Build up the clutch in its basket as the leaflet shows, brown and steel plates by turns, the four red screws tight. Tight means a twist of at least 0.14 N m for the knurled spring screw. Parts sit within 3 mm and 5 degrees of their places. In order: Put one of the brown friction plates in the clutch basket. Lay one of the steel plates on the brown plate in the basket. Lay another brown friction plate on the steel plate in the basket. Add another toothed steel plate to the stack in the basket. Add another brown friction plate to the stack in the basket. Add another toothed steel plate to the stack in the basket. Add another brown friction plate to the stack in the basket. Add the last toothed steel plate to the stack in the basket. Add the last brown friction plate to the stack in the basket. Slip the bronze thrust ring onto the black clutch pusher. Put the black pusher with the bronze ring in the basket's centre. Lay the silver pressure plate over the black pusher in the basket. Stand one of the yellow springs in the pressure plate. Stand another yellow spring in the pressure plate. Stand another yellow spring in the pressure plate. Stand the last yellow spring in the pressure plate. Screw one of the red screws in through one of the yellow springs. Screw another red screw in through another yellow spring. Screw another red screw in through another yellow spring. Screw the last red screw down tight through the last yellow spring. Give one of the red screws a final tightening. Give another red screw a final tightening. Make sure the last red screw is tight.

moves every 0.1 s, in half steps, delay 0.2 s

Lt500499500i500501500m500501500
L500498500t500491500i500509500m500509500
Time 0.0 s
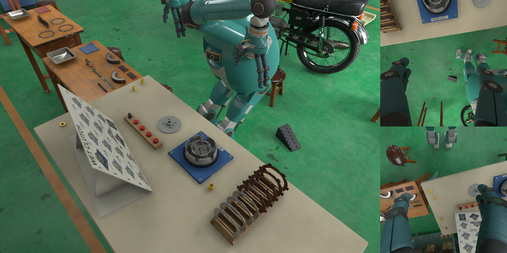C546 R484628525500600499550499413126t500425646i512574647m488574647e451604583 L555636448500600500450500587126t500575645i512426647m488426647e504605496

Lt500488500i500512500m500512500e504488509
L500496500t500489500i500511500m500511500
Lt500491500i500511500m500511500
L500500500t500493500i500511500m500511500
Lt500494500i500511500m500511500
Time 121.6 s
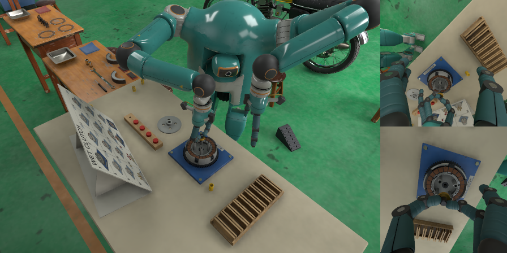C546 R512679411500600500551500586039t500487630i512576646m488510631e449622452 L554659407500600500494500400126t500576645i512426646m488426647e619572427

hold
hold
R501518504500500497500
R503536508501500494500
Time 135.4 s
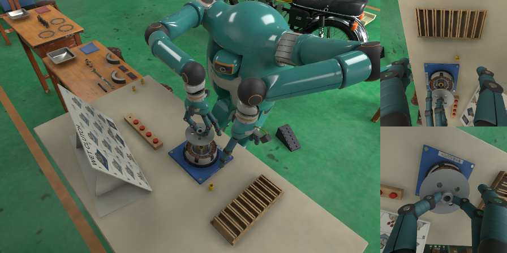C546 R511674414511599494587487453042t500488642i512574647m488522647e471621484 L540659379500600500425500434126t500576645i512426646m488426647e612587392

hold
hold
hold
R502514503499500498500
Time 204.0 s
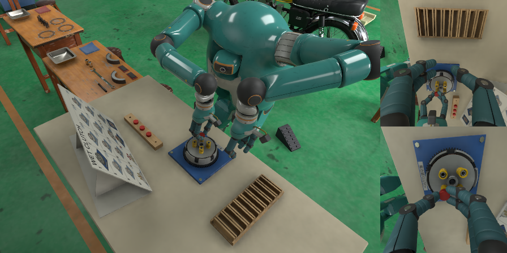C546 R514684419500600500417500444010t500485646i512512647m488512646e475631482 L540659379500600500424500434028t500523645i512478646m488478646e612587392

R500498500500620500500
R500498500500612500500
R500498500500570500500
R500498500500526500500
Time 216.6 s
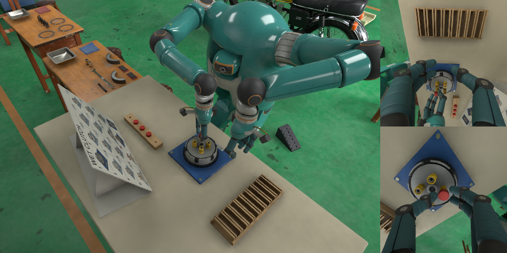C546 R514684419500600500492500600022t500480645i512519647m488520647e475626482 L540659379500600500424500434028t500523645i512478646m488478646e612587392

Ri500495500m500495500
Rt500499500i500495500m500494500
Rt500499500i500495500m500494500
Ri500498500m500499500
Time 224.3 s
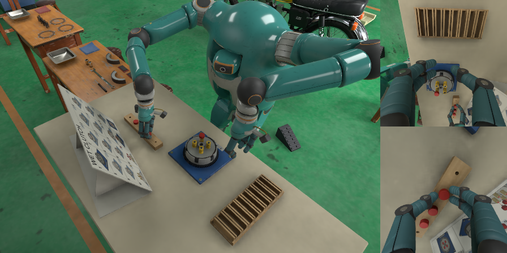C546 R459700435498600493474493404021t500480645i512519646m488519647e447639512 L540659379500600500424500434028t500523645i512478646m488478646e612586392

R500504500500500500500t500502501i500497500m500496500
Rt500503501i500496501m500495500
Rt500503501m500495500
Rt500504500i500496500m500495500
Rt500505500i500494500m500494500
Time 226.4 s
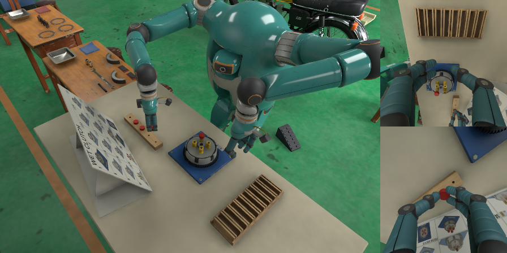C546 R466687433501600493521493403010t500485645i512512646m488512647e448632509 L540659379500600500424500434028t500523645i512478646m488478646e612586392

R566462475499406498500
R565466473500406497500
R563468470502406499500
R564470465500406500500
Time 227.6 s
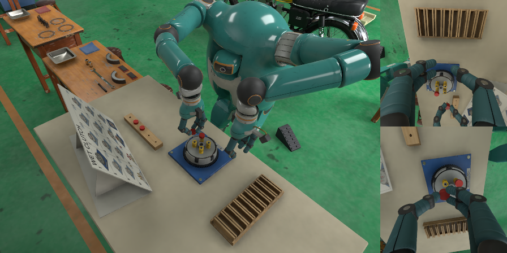C546 R506669409505600505574493567010t500485645i512512646m488512647e483619478 L540659379500600500424500434028t500523645i512478646m488478646e612586392

R510536487498432501500
R502532496498452501500
R500520500500476500500
R500508500500492500500
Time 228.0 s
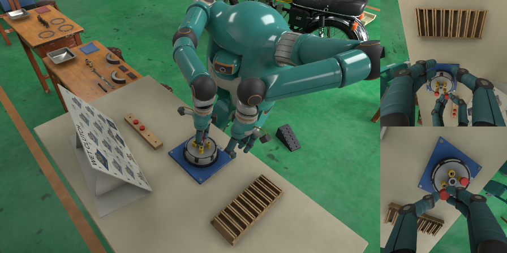C546 R513674403502600507523493597010t500485645i512512646m488512647e497620472 L540659379500600500424500434028t500523645i512478646m488478646e612587392

hold
hold
hold
R502512503499500498500
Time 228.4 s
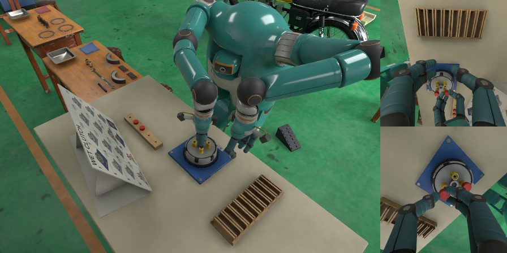C546 R512676403501600507512493599010t500485645i512512646m488512647e497622472 L540659379500600500424500434028t500523645i512478646m488478646e612587392

R505524506
R503524508497500500500
R501518504
R501514502499500498500
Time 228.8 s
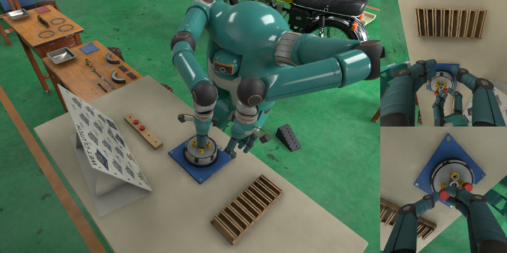C546 R513679404501600506512494599010t500485645i512512646m488512647e495623473 L540659379500600500424500434028t500523645i512478646m488478646e612587392

R502512499
R500510500
R500510500
hold
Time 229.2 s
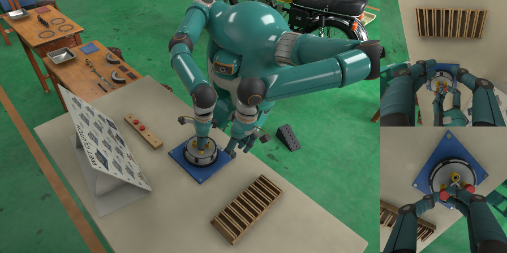C546 R513682405502600505512494599010t500485645i512512646m488512647e493625474 L540659379500600500424500434028t500523645i512478646m488478646e612587392

hold
R500504500500550500500e496498501
R498504501500598500500
R498504501500618500500
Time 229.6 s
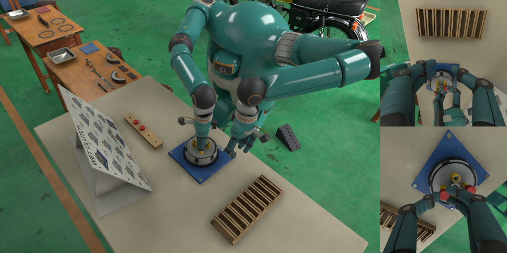C546 R513683405502600505515495599010t500485645i512512646m488512647e493626474 L540659379500600500424500434028t500523645i512478646m488478646e612587392

R498504501500620500500
R498504501500622500500e474504509
R498504501500622500500
R500504503500622500500
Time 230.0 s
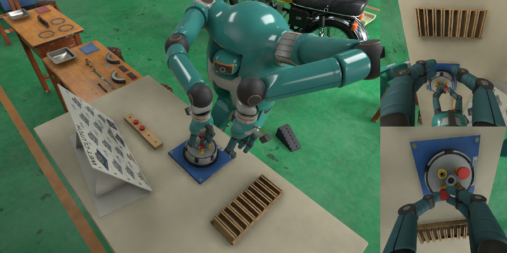C546 R513683405505600502584494553010t500485645i512512646m488512647e489627475 L540659379500600500424500434028t500523645i512478646m488478646e611586392

R500504503500622500500
R500504503500622500500e485500506
R501504502500622500500
R501504502501622502500
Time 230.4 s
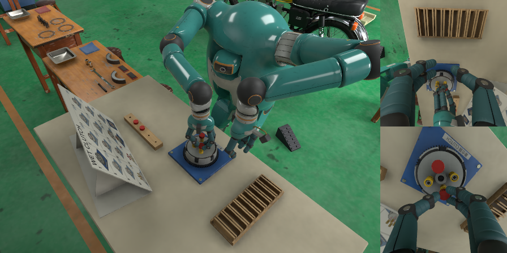C546 R513683405506600497595494468010t500485645i512512646m488512647e484628477 L540659379500600500424500434028t500523645i512478646m488478646e612586392

R501504502500620500500
R501504502500620500500e500500500
R503504500500622500500
R503504500501622502500
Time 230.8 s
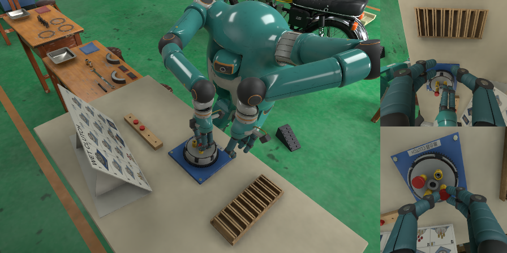C546 R513683406501600494536494407010t500485645i512512646m488512647e483628478 L540659379500600500424500434028t500523645i512478646m488478646e611586392

R503504500500622500500
R503504500500620500500e515498494
R503504500500620500500
R502504499501620502500t500519491i500484493
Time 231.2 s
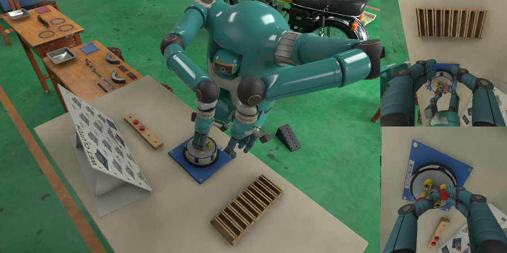C546 R513683405497600495450494414010t500485645i512512646m488512647e485628477 L540659379500600500424500434028t500523645i512478646m488478646e611586392

R502504499500622500500
R502504499500622500500e521500492
R502504499500622500500
R502504499500620500500
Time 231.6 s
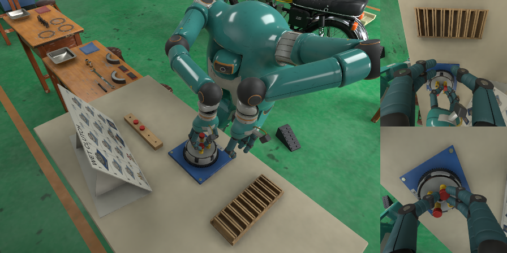C546 R513683405495600500402495484010t500485645i512512646m488512647e490628475 L540659379500600500424500434028t500523645i512478646m488478646e611586392

R502504499500612500500
R502504499501572502500
R502504499500528500500
R503504500500506500500
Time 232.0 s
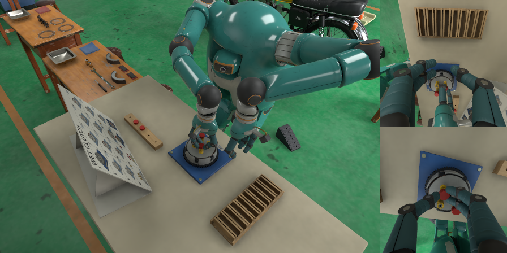C546 R513683405496600504421495561010t500485645i512512646m488512647e493628474 L540659379500600500424500434028t500523645i512478646m488478646e611586392

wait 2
Rt500515494i500488495m500486494
Rt500505498i500496498m500495498
R503502500t500499500i500501500m500501500
Rt500498500i500502500m500502500
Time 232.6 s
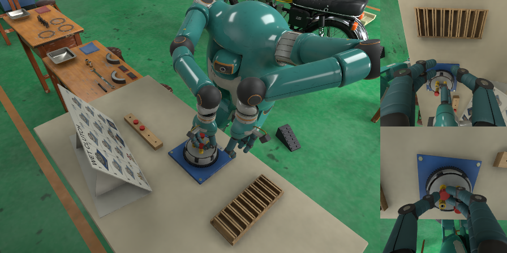C546 R513683405496600504424494565010t500485645i512513646m488513647e494628474 L540659379500600500424500434028t500523645i512478646m488478646e611586392

Rt500497500i500503500m500503500
Rt500496500i500503500m500503500
Ri500503500m500503500
Rt500499500
Rt500501500i500502500
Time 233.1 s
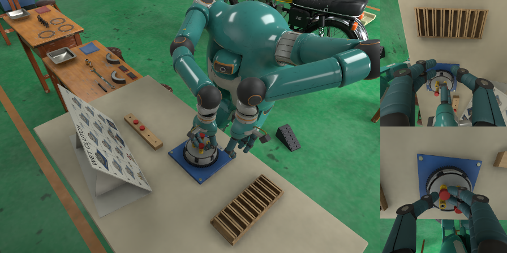C546 R514683405496600504424494565017t500482645i512516647m488516647e494628474 L540659379500600500424500434028t500523645i512478646m488478646e612586392

Ri500501500
R498500501500492500500i500500499
R498500501499450498500t500499500i500501500m500502500
R498500501499406498500e481494504
R500500503500386497500
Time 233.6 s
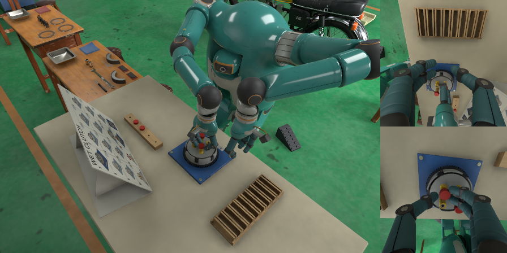C546 R514683405496600504423494563020t500481645i512518646m488518647e494628474 L540659379500600500424500434028t500523645i512478646m488478646e612586392

R500500503500382497500
R498500501500380497500
R498500501502380496500
R498500501502380496500e488494504
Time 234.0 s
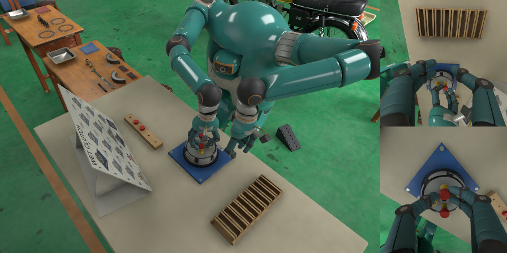C546 R514683405496600500400496492022t500480645i512519647m488520647e490628475 L540659379500600500424500434028t500523645i512478646m488478646e612586392

R498500501502380496500
R497500500503380498500
R500502500503382498500
R500500500503382498500
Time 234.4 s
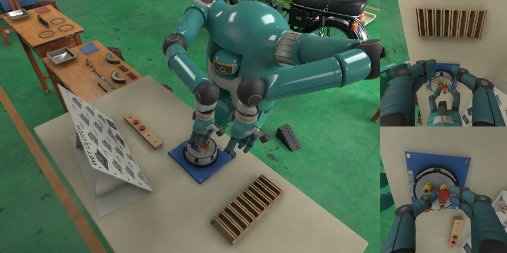C546 R513683405498600498443498418022t500480645i512519647m488520647e487627476 L540659379500600500424500434028t500523645i512478646m488478646e612586392

R500500500502380499500e499492498
R500500500502380499500t500499501
R497500500501380502500
R499500498500380500500
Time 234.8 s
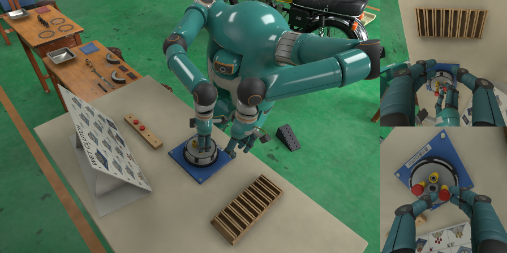C546 R513683405500600499527499404022t500480645i512519647m488520647e487627476 L540659379500600500424500434028t500523645i512478646m488478646e612586392

R499500498502380499500
R500500500502380499500
R500500500500380500500e500492500
R499500498500380500500
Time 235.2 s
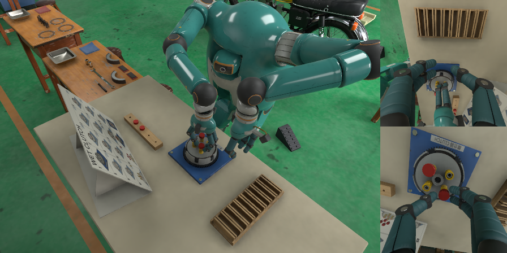C546 R513683405500600500592500460023t500479646i512519647m488520647e488627476 L540659379500600500424500434028t500523645i512478646m488478646e612586392

R499500498500380500500
R502502499500380500500
R502500499500380500500
R502500499500382500500e502494499
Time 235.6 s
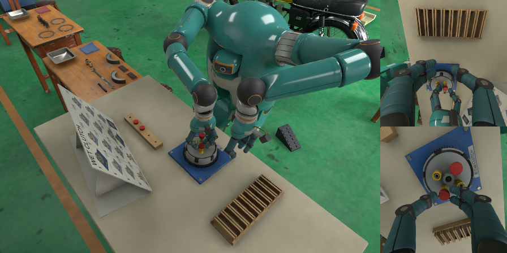C546 R513683405500600500589500546023t500479646i512519647m488520647e488626476 L540659379500600500424500434028t500523645i512478646m488478646e612586392

R500500500500390500500
R500500500500428500500
hold
hold
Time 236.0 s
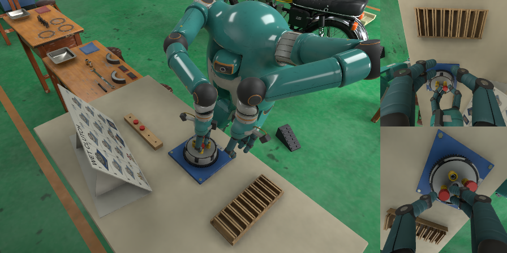C546 R513683405500600500524500597023t500479646i512519647m488520647e488626476 L540659379500600500424500434028t500523645i512478646m488478646e612586392

R500500500500500500500
hold
Rt500505500i500496500m500495500
Rt500506500i500495500m500494500
Rt500506500
Rt500501499i500495500m500494499
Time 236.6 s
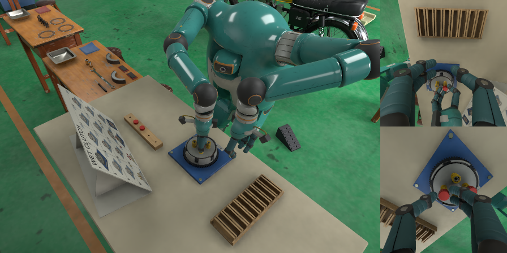C546 R513683405500600500512500599022t500480646i512519647m488519647e488626475 L540659379500600500424500434028t500523645i512478646m488478646e612586392

Ri500495500m500494499
R500500500t500504499i500499500m500498500
Rt500512496i500495498m500494498
Rt500520492i500489495m500489495
R500500500500508500500t500524489i500484493m500484493
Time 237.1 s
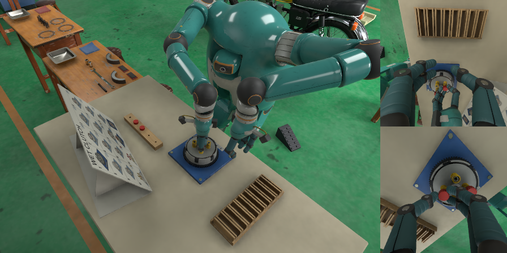C546 R513683405500600500512500599014t500482646i512514647m488513647e488626475 L540659379500600500424500434028t500523645i512478646m488478646e611586392

R498500501500548500500m500484492
R500498503500594500500m500483492
R500498503500616500500e497498500
R500498503500620500500i500485493m500484493
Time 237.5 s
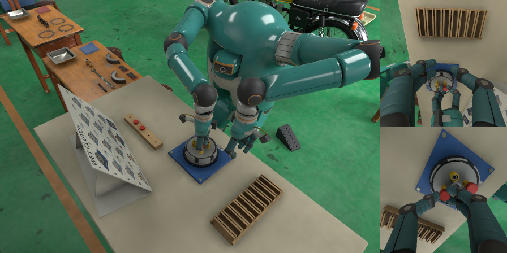C546 R513683405500600500535500594010t500485646i512513646m488513647e488626475 L540659379500600500424500434028t500523645i512478646m488478646e612586392

R501498502500620500500
R501498502500620500500
R501498502500620500500e500496500
R502498503500620500500
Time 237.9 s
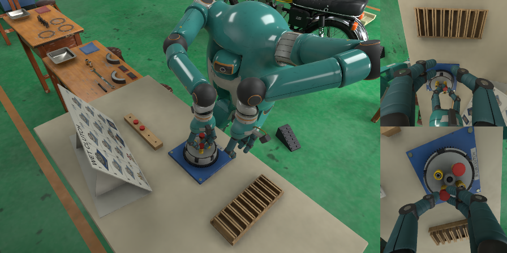C546 R513683405500600500595500532010t500485646i512513646m488513646e488627476 L540659379500600500424500434028t500523645i512478646m488478646e612586392

R501498502501620502500
R503498500500620500500
R503498500498620501500
R503498500498618501500e497498500
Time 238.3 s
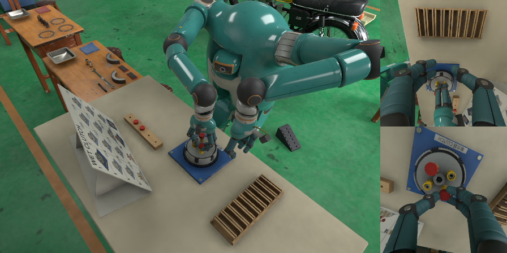C546 R513684405500600500585500447010t500485646i512513646m488513646e488627476 L540659379500600500424500434028t500523645i512478646m488478646e612586392

R503498500500618500500
R503498500500620500500
R502498499500620500500
R502498499498620501500e502498499
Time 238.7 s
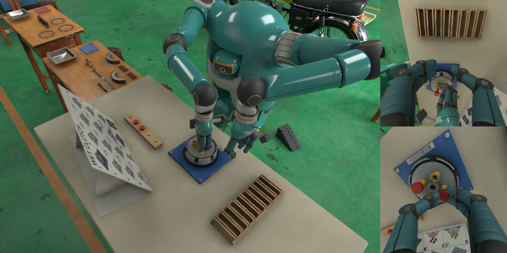C546 R513684405500600500514500401010t500485646i512512646m488513647e488627476 L540659379500600500424500434028t500523645i512478646m488478646e612587392

R502498499498620501500
R502498499500620500500
R500498497500620500500
R500498497498620501500e502498499
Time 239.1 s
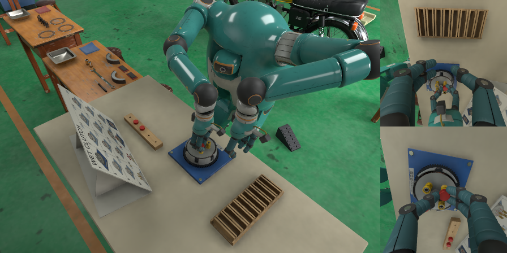C546 R513684405500600500432500426010t500485645i512513646m488513647e488628476 L540659379500600500424500434028t500523645i512478646m488478646e612586392

R500498497498620501500
R499498498500620500500
R499498498500620500500
R499498498500612500500e502498499
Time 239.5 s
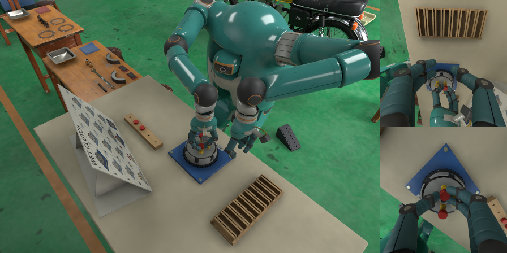C546 R514684405500600500400500506010t500485645i512513646m488513647e488629475 L540659379500600500424500434028t500523645i512478646m488478646e612586392

R500498500498572501500
hold
R500498500500504500500
hold
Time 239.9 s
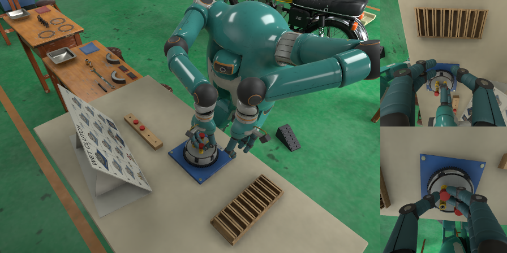C546 R513684405500600499424501565010t500485645i512513646m488513647e489629475 L540659379500600500424500434028t500523645i512478646m488478646e612586392

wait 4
R498496501
hold
hold
Rt500511496i500492497m500491497
Rt500499500i500499500m500499500
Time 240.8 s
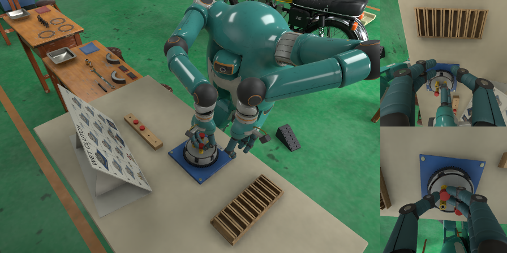C546 R513684405500600500424501565010t500485645i512513646m488513647e488629475 L540659379500600500424500434028t500523645i512478646m488478646e612586392

R500496500t500499500i500502500m500501500
Rt500498500i500503500m500503500
Rt500497499i500504499m500504499
Rt500496499i500505499m500505499
Ri500504500
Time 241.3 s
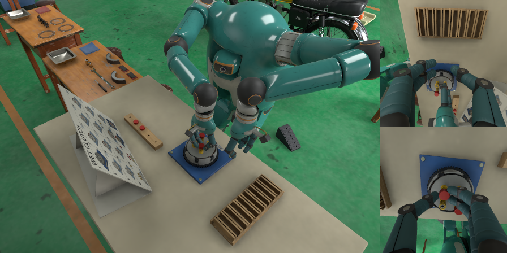C546 R513683405500600499424501565016t500482646i512515647m488515647e489629475 L540659379500600500424500434028t500523645i512478646m488478646e612586392

Rt500499500
Rm500501500
hold
R500498500500474500500
R501498502500428500500
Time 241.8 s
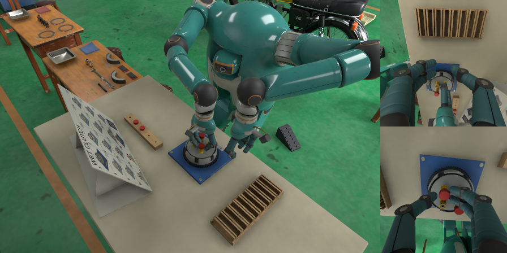C546 R513683405500600500424501565023t500479645i512519646m488520646e489629475 L540659379500600500424500434028t500523645i512478646m488478646e612586392

R501500502500394500500
R498500501502382499500
R498500501502380499500
R501500502500380500500e497490500
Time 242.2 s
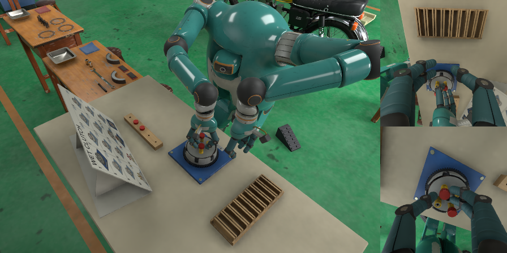C546 R514683405500600499403500525023t500480645i512519646m488520646e488629476 L540659379500600500424500434028t500523645i512478646m488478646e612586392

R501500502500380500500
R498498501500380500500
R500500500502380499500
R498500501500380500500
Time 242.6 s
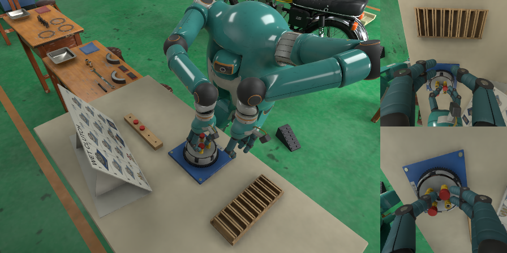C546 R513683405500600500419500441023t500480645i512519646m488520646e488628476 L540659379500600500424500434028t500523645i512478646m488478646e612586392

R500500500500380500500
R497500500500380500500e497492500
R500500500502380499500
R497500500502382499500
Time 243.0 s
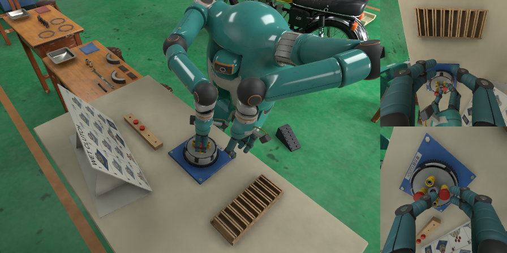C546 R513683405500600500495500400023t500480645i512519646m488520646e488628476 L540659379500600500424500434028t500523645i512478646m488478646e612586392

R500500500502380499500
R500500500500380500500
R500500500500380500500e500492500
R499500498500380500500
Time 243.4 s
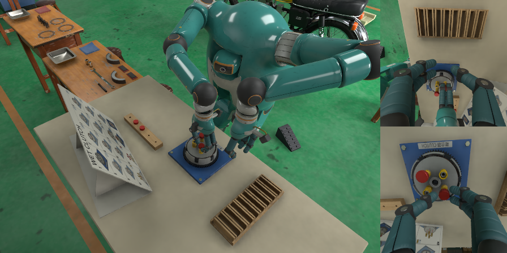C546 R513683405500600500574500432023t500480645i512519646m488520646e488627476 L540659379500600500424500434028t500523645i512478646m488478646e612586392

R499500498500380500500
R499502498502380499500
R499500498502380499500
R502498499500380500500e502492499
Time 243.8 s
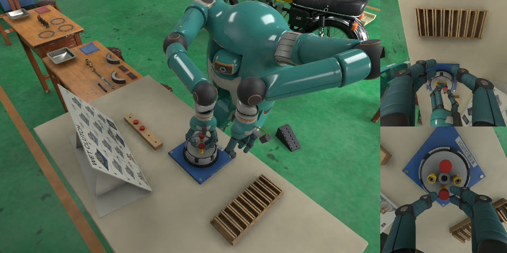C546 R513683405500600500599500514023t500480645i512519646m488520646e488626476 L540659379500600500424500434028t500523645i512478646m488478646e612586392

R502500499500380500500
R502500499500382500500
R502502499502408499500
R500500500500454500500
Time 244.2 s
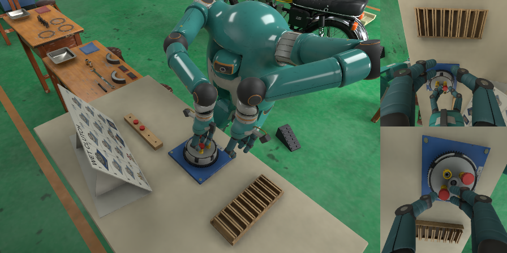C546 R513683405500600500552500586023t500480645i512519646m488520646e488625475 L540659379500600500424500434028t500523645i512478646m488478646e612586392

hold
R498500501500498500500
hold
hold
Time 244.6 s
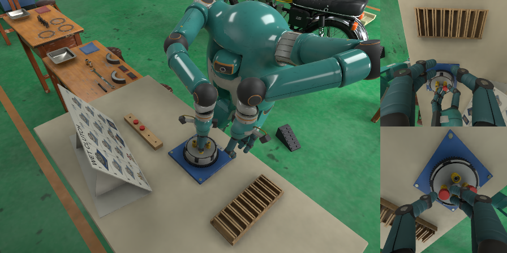C546 R513683405500600500512500599023t500480645i512519646m488520646e488626475 L540659379500600500424500434028t500523645i512478646m488478646e611586392

Rt500505500i500496500m500496500
hold
Rt500505500i500496500m500496500
Rt500500499i500496500m500496500
Rt500499499i500496500m500496500
